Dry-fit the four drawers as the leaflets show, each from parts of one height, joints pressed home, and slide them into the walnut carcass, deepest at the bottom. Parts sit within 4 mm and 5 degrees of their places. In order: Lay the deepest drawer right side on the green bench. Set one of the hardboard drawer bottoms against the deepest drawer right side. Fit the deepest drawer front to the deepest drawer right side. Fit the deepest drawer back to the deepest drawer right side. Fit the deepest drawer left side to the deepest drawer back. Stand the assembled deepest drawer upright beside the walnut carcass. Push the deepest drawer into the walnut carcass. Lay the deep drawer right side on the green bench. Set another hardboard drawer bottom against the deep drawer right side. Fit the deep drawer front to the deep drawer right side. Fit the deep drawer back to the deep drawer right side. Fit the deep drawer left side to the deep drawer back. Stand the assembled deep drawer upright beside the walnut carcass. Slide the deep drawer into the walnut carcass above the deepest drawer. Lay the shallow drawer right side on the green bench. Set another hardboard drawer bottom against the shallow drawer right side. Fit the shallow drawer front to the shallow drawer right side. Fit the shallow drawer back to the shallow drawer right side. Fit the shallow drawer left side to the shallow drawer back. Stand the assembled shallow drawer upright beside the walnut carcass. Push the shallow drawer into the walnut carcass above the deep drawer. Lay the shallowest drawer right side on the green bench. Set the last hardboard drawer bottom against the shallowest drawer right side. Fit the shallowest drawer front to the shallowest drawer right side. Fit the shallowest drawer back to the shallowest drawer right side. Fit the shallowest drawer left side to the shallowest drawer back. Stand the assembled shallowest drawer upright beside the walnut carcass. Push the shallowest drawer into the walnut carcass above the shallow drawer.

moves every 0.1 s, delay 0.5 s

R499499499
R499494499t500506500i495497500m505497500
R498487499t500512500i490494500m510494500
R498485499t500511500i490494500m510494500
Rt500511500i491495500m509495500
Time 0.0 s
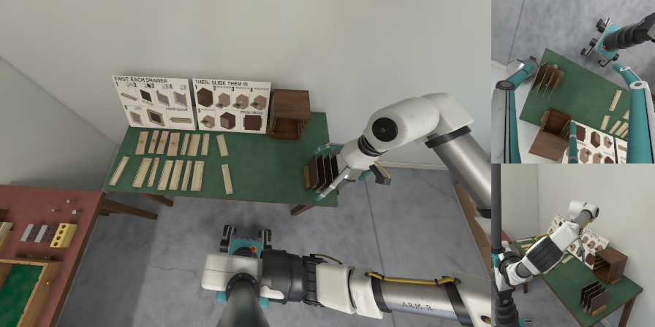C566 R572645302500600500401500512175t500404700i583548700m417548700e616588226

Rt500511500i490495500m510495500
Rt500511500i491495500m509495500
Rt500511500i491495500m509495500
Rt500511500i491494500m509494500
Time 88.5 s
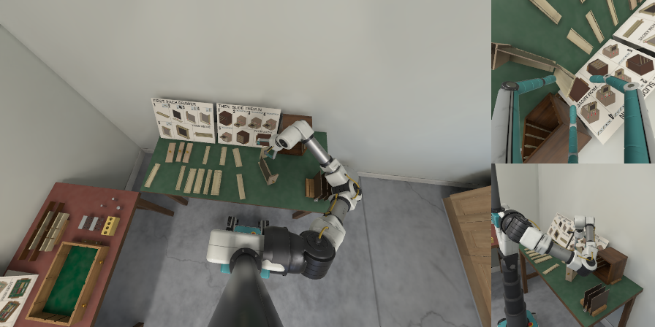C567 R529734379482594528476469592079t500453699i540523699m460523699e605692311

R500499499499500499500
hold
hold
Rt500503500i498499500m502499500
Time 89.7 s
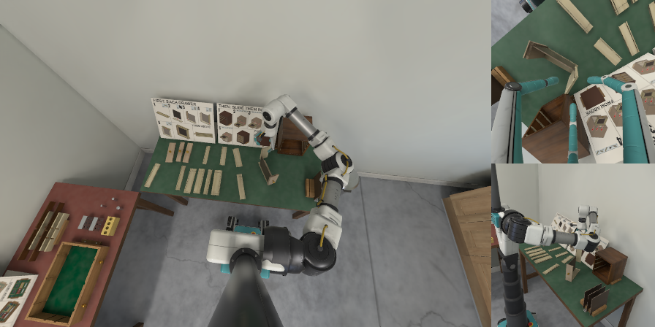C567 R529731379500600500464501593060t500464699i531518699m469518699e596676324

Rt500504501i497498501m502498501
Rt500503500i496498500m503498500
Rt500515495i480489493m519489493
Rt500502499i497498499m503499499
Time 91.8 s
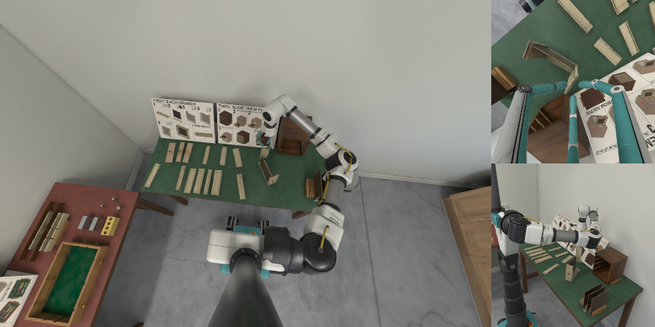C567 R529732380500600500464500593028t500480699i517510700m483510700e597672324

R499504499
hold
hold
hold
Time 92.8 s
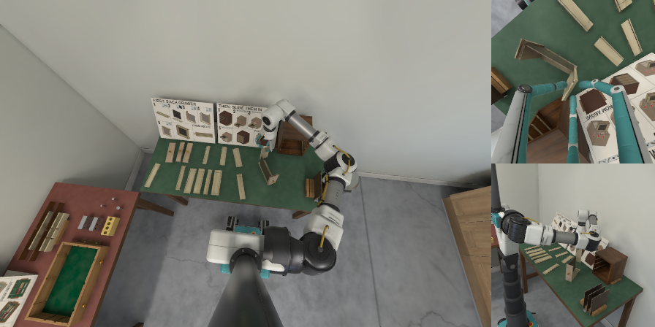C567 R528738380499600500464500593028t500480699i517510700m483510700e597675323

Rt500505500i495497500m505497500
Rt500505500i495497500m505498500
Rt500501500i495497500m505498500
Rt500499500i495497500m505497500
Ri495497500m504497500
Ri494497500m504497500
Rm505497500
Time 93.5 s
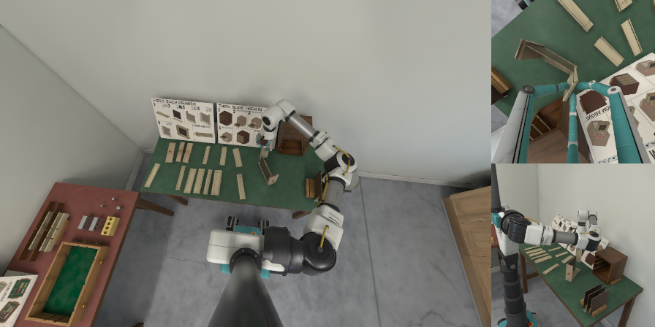C567 R528738380499600500464500593014t500486700i511506700m488507700e597675323

Rt500505499i494496497m505497498
Rt500513496i485491492m514492493
Rt500520492i476486486m523487487
R499503499499500499500t500521491i475485485m525486486
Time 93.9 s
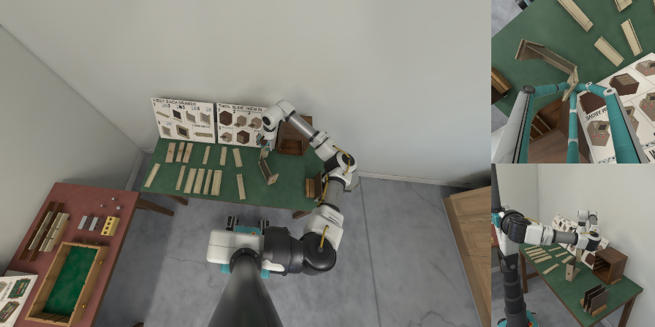C567 R528738380499600500464500593007t500484700i505504700m494504700e597675323

R499510500498500499500i475485486
R498518501498499499500t500520493
R498525501498499499500
R499529501
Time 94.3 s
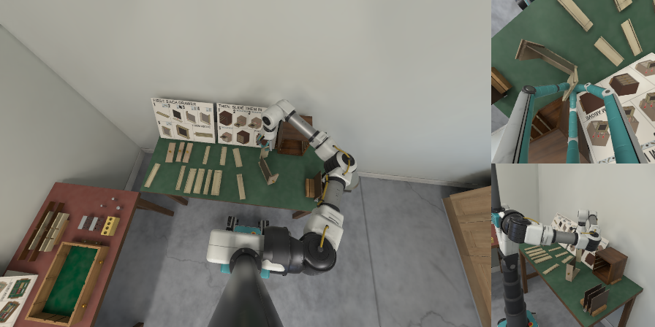C567 R528739380499600500464500593002t500487699i503503699m495503699e597675323

R499529500499499500500
R499528500500499500500
R499527499
R499521499
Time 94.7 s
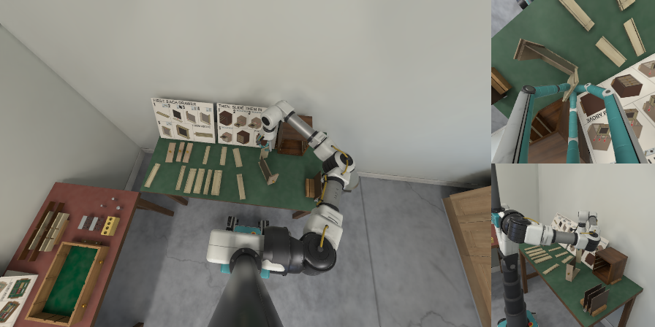C567 R528743380500600498464502593002t500487698i503503699m496503699e595677324

R499512499500499500500
hold
hold
hold
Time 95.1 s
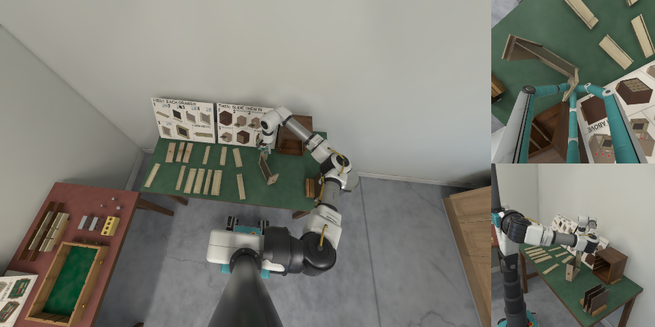C567 R528753381501600497463503593002t500487698i503503699m496503699e594681323

hold
R499501499
R499503499
R499505499
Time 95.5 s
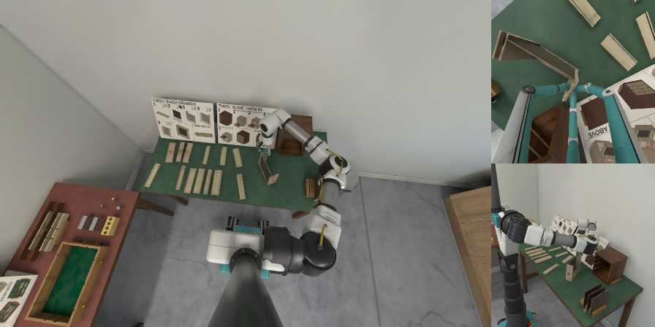C567 R528756381501600497462503592002t500487698i503503699m496503699e594682323

R499506499
R499507499
R499506499
R499505499
R499504499
R499503499500499500500
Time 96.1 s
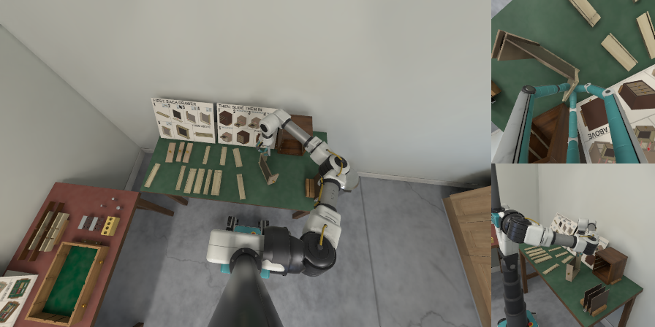C567 R528758381500600497462503592002t500487698i503503699m496503699e594683323

R499502499
R499502499
hold
R498501499500499499500
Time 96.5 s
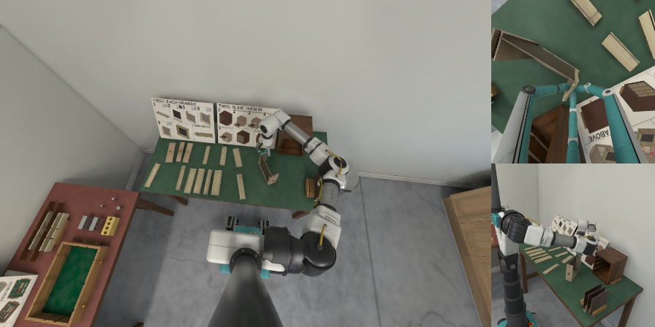C567 R528760381501600497462503592002t500487698i503503699m496503699e594684323

R498501499500498499500
hold
R499501499
R499501499501501500500
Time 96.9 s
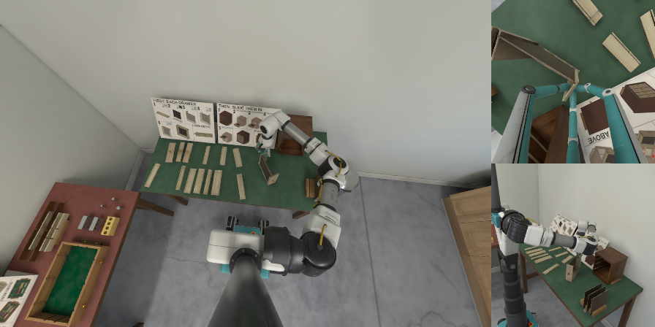C567 R528761380500600497461503592002t500487698i503503699m496503699e594684322

R499501499500503500500
R499502499500504500500
hold
R499502499500500500500
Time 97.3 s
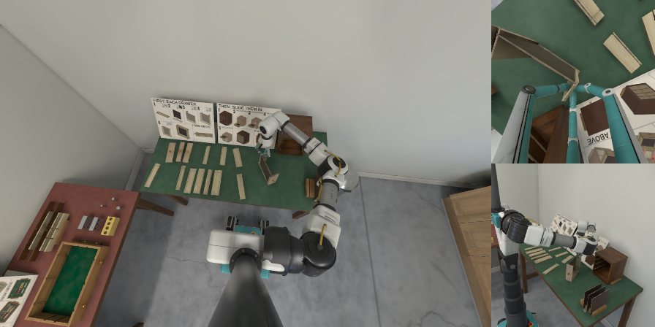C567 R528761381501600497460503592002t500487698i503503699m496502699e593684323

hold
hold
R499502499
hold
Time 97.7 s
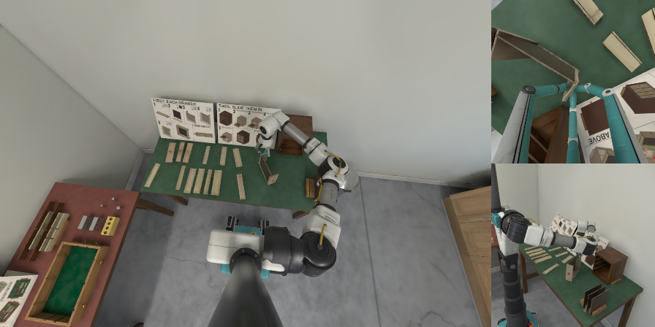C567 R528762381501600497463503593002t500487698i503503699m496503699e593684323

hold
Rt500526489i467480480m532481481
Rt500538482i455473468m545474469
Rt500538481i454473467m546474468
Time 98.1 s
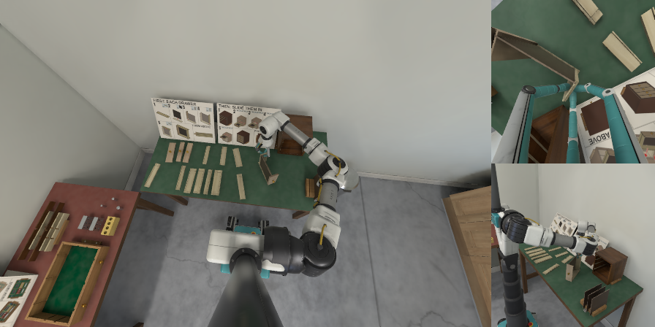C567 R528762381501600497462503592001t500487698i503503699m496502699e593684323

R499501499
Ri454472467
hold
R499503498
R499505498
R499507498
R499509498
R499510498
R499512498t500536483
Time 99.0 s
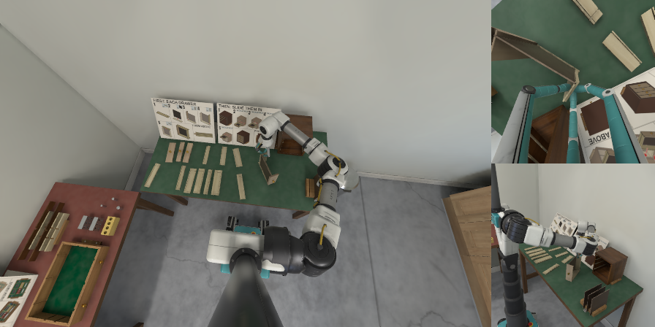C567 R528762381501600498462503592001t500489698i502503699m496503699e593684323

R500513498
R500515498t500536483
R500515498
R500517498
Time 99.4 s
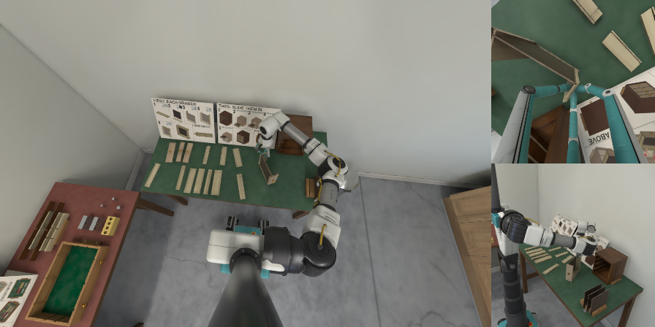C566 R528762382501600498462502593001t500489697i502504699m496504698e593685323

R499500501500500500500
hold
hold
hold
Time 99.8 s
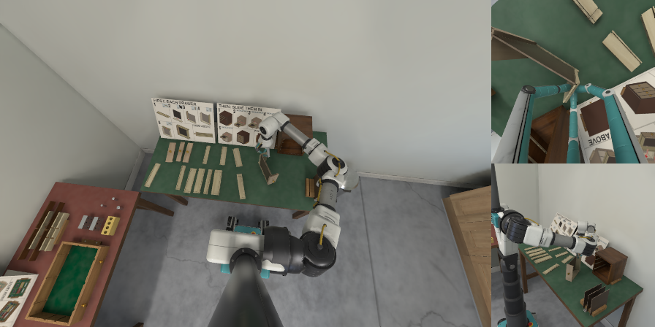C566 R528763382501600498462502592001t500490697i502504699m496504698e593685324

hold
hold
R499489499
R499480498
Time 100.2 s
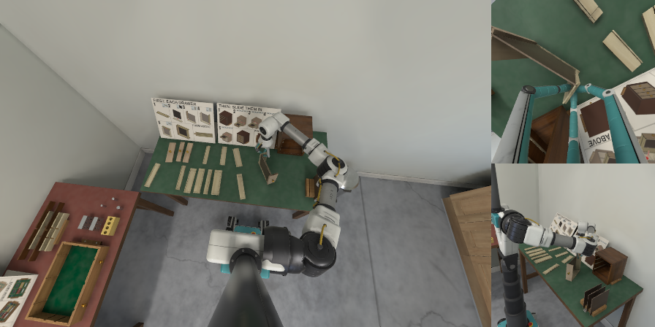C567 R528763381501600498462502592001t500490697i502504699m496504699e593685322

R500475496500505500500
R502477492499510500500
R505484489499517499500
R507490485499522499500
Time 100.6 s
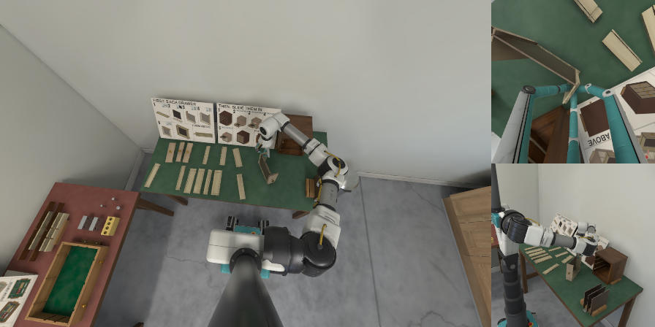C567 R528763381500600498462502592001t500490697i502504699m496504699e593685322

R508495483499526499500
R508497482500527500500
R508498482500527500500
R508499482499527500500
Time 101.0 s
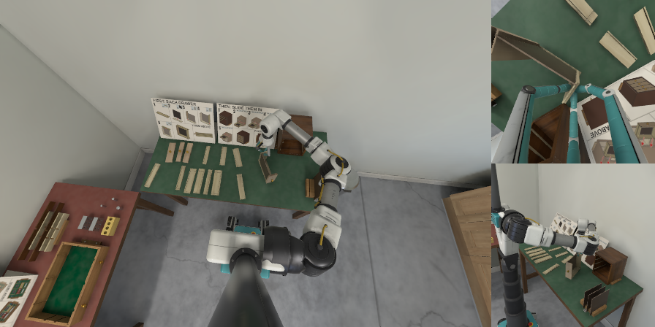C567 R529756379500600498471501596001t500489697i502505699m496504699e596682322

R508499482499527500500
R508499482499527500500
R508498482499527500500
R508498482499527500500
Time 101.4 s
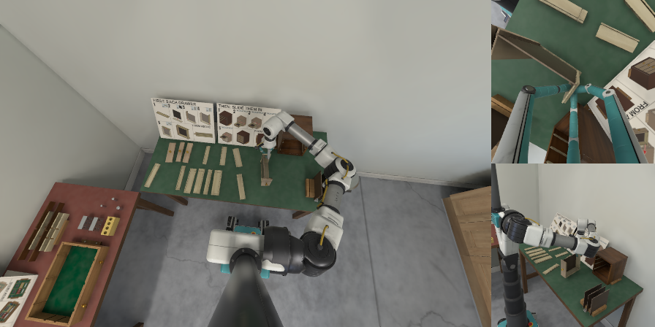C567 R532755374500600499501501600001t500489697i502504699m496504699e601683318

R508499482499527500500
R507501483499525500500
R506505486499521500500
R503510489499515500500
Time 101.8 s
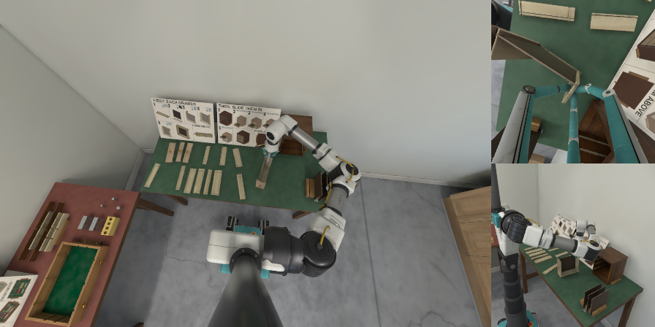C567 R535755368499600499533501595001t500489697i502504699m496504699e605684315

R501514494500509500500
R500514497
R500514498
R499512499
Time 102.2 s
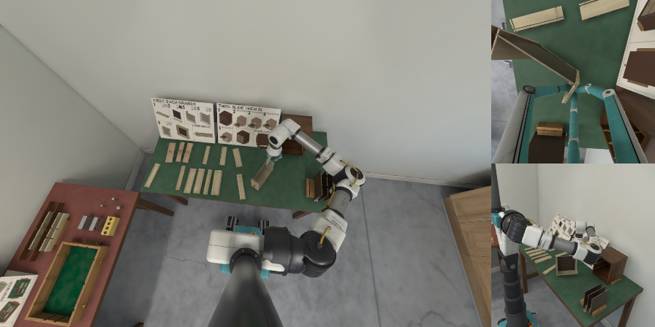C567 R538756363499600499559501581001t500489697i502504699m496504699e609686311

R499508499
hold
hold
hold
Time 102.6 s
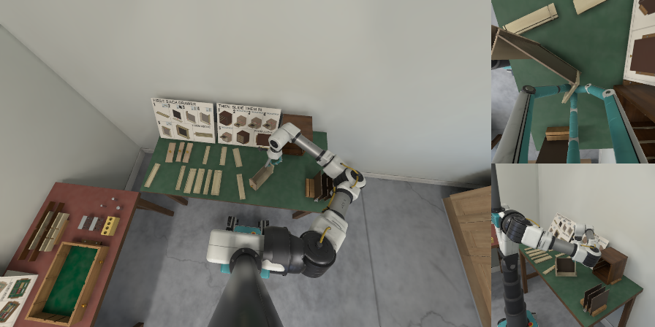C567 R538761362500600499565501576001t500490697i502505699m496504699e610688309

hold
Rt500519493i475484487m525485487
Rt500501500i500500501m500500501
Rt500499500i501500500m499500500
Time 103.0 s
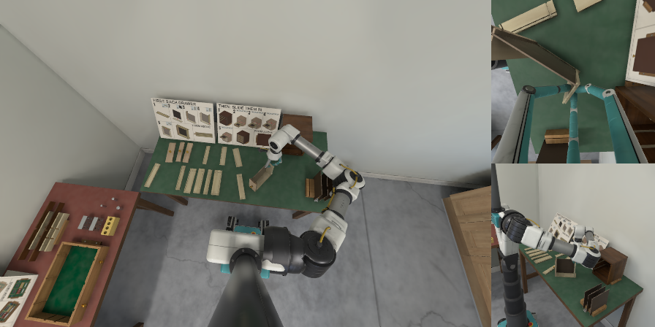C567 R538763362499600499565501576001t500490697i502504699m496504699e610689309

Rt500499499i501500499m499500499
Rt500499500i501500499m499500499
Rt500498500i501500499m499500499
Rt500489501i510504500m490505500
Rt500483502i518508500m485507500
Rt500480501i521509500m482509500
Rt500482501i518509500m483508500
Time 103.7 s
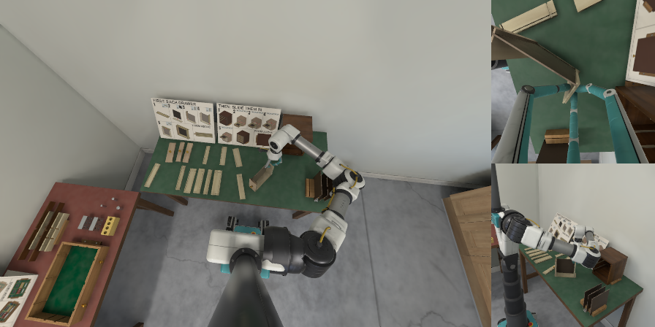C567 R538763362499600499565502576007t500487697i505507700m493506699e610689309

Rt500483500i515508500m484508500
Rt500485500i513507500m486508500
Rt500492500
Rt500499500
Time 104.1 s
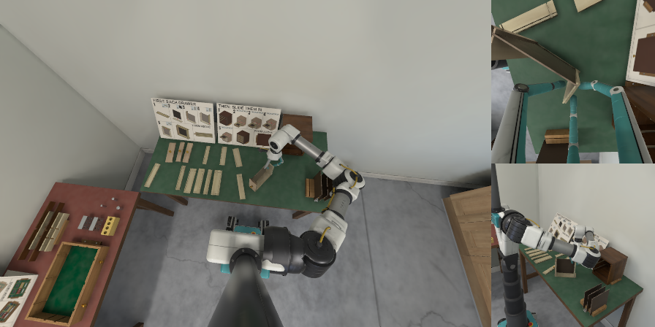C567 R538763362499600499565502576043t500469699i522514700m478513699e610689309

R499494499t500503500
R499484499500500501500t500503500
R494473498500501501500e500495502
R485465496499504501500
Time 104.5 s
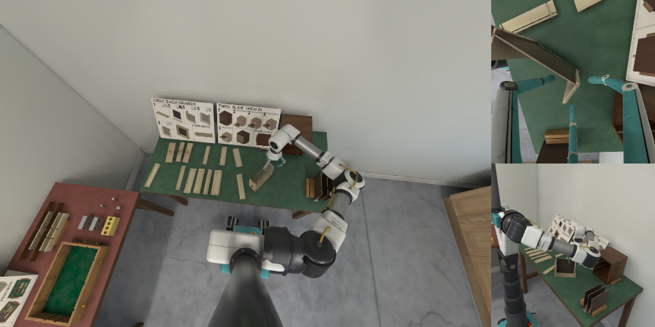C567 R538763362499600499565502576083t500449699i540523700m460523699e610689309

R469465493499509500500
R454470490500514499500
R442478487500518499500
R436484485500520499500
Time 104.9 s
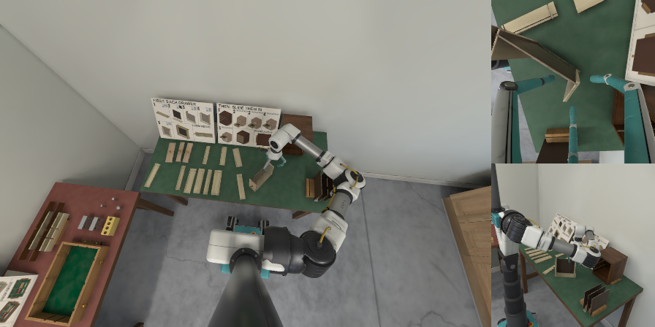C567 R538759362498600499565502576082t500452699i541524700m459524699e610688309

R434491484500520499500
R433498484500520499500
R434507484500520500500e454503521
R436515485500520500500e454504518
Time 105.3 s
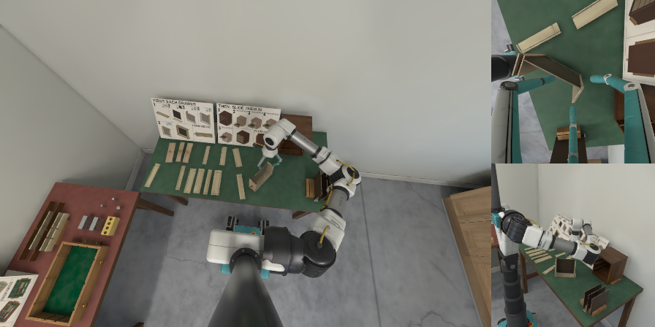C567 R525749359498600499575502566082t500452699i541524700m459524699e602687316

R439522485500520500500
R441528486500519500500
R443534486501518500500
R446539487501516500500
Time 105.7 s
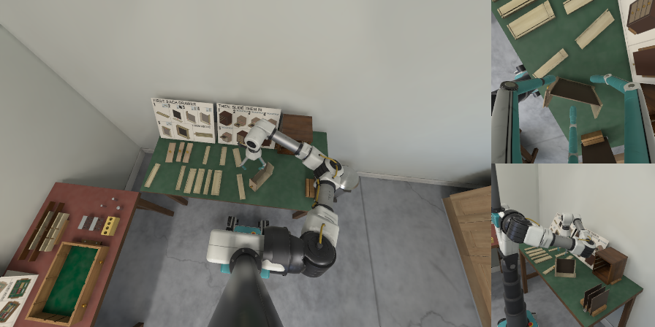C567 R504748354499600499588502547082t500452699i541524700m459524699e586689324

R448541488501516500500
R451544488501515500500
R452545488501515500500
R454547488501514500500
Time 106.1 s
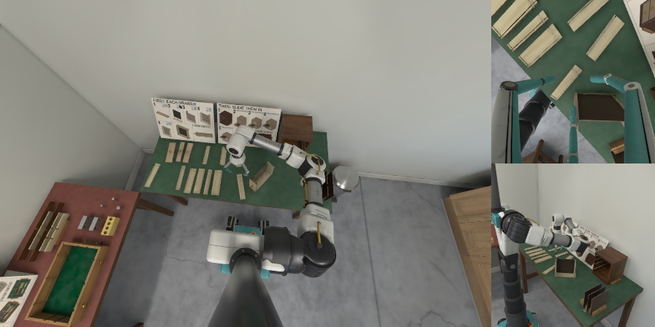C567 R484757349499600498597501525082t500452699i541524700m459524699e570693328

R458543489501513500500e460523486
R466536491501510500500
R476525494501507501500
R487513496501504501500
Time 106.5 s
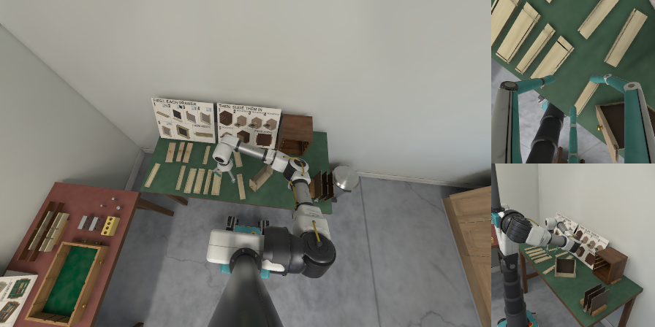C567 R467772346500600499600500507082t500452699i541524700m459524699e554701326

hold
hold
hold
hold
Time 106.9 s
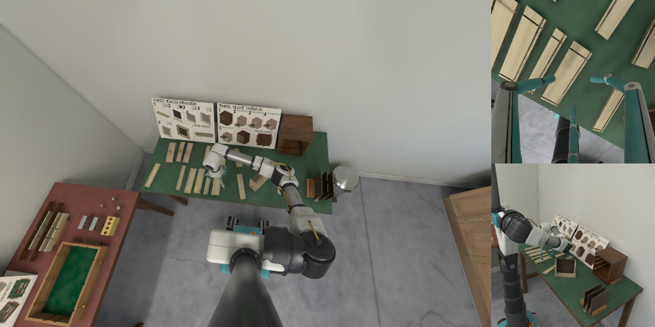C567 R456785343500600499600500494082t500452699i541524700m459524699e543708322

hold
hold
R500499500
hold
hold
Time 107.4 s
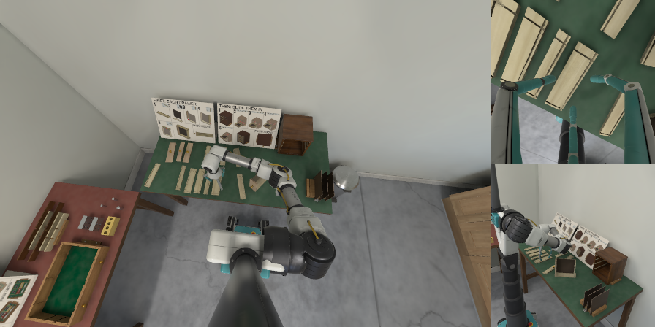C567 R454786343499600500600501493082t500452699i541524700m459524699e542708322

R500509501500500499500
R500518501
R499523501
R499520500
R499513499
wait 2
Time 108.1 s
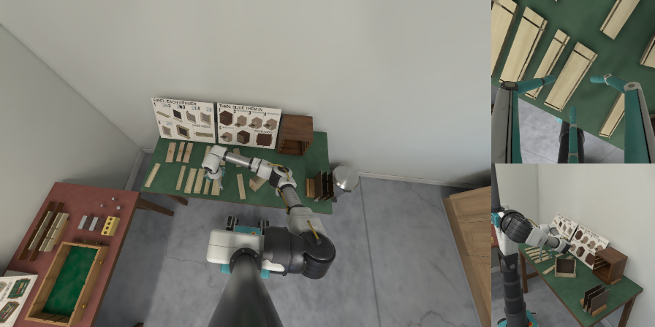C567 R455789343500600499600500493082t500452699i541524700m459524699e541709321

hold
hold
Rt500505500i496497500m504497500
hold
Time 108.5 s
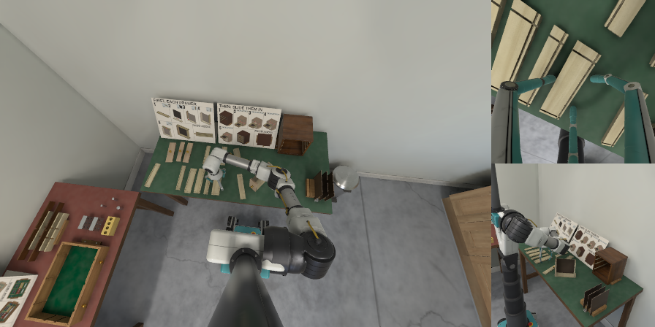C567 R455794343500600500600500493082t500452699i541524700m459524699e540711320

Rt500505500i496497500m504497500
Rt500505500i496498500m504498500
Rt500505500i496498500m504498500
Rt500499500i496498500m504498500
Ri496497500m499500500
Rt500499500i496497500
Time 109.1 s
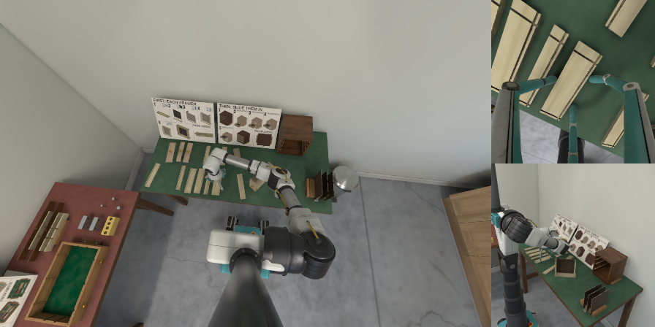C567 R455794343500600500600500493074t500456699i538521700m462521699e540711320

Ri496497500
Ri496497500
Rt500505499i495496498m506496499
Rt500514498i486491496m516491497
Rt500521496i479487494m524486494
Rt500522496i482486495m518486495
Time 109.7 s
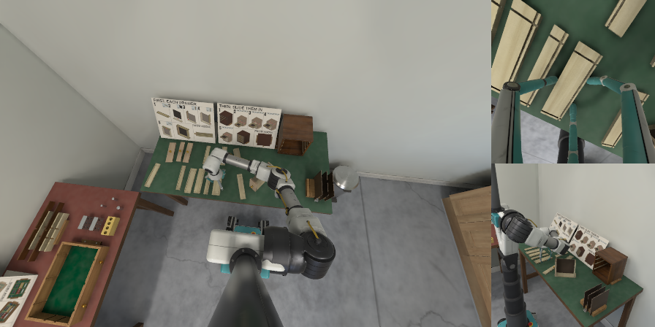C567 R455794343500600500600500493069t500456699i532519700m464521699e540711320

R500494500t500527495i488483496m510485497
R500486500t500524496i488485495m511486496
R499477500
R499471499
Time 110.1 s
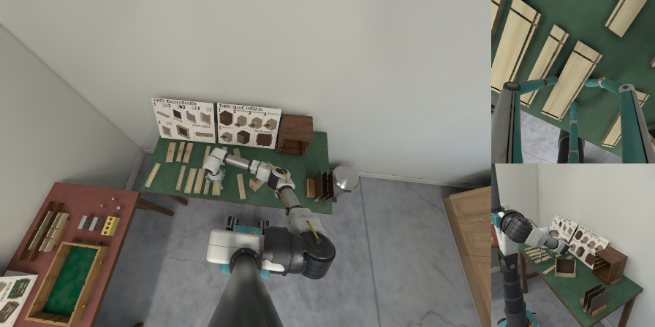C567 R455794343500600500600500493053t500458699i521518697m477518697e540711320

R499474499
hold
R500493499
hold
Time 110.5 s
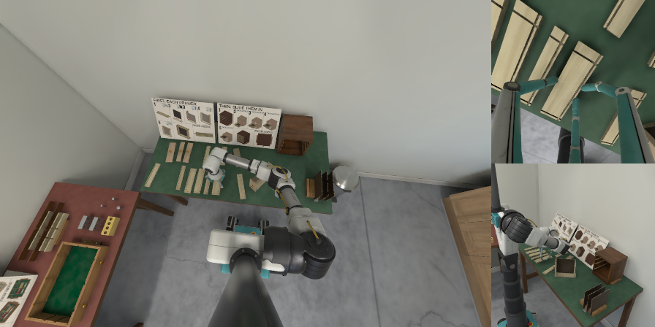C567 R455791343500600500600500493046t500458699i515517696m483517697e541709321

hold
R499499499
Ri491484496m509486496 B500499500
B501490500
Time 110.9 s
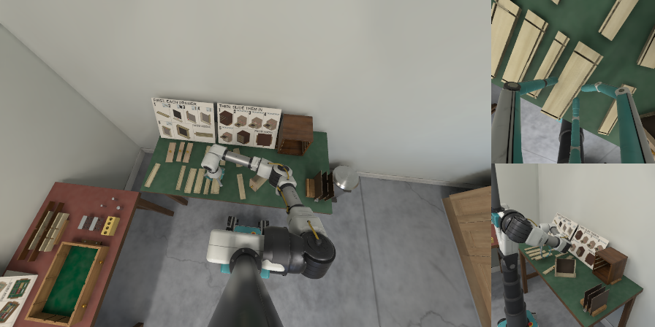C567 R455785343500600500600500493046t500458699i515517696m483517697e542707322

B502476500
B503465500
B503464499
B502475499
hold
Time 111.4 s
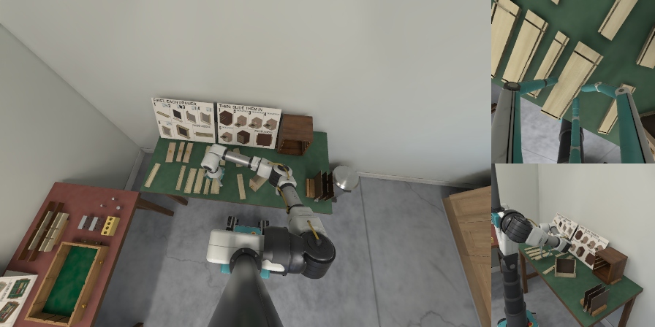C567 R456785343500600500600500493046t500458699i515517696m483517697e544707322

hold
R488502500500500498500
hold
Ri491483496m509485496
